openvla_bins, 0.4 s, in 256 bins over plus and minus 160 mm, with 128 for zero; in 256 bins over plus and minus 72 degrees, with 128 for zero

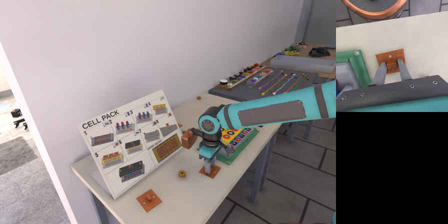R 175 229 814, 6 89 45, -60 39 -69, 32. Base. Camera 605, -5 -88 -46

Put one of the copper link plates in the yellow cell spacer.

127 115 121 128 121 124 0 128 128 128
